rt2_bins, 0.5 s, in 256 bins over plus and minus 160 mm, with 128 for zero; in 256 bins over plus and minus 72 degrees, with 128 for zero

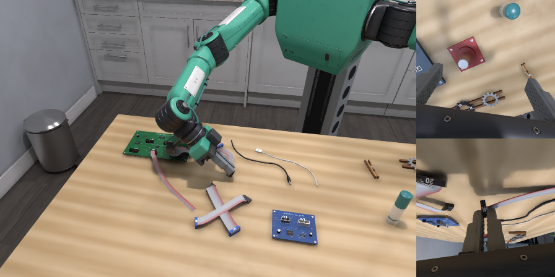R 711 119 39, -35 63 -69, -79 -60 -15, 5. L 464 523 188, 0 0 -100, 0 -100 0, 110. Camera 1176 503 603, -56 -56 -61, -70 71 -1

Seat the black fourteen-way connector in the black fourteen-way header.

0 135 106 197 133 103 154 255 128 128 128 128 128 128 0
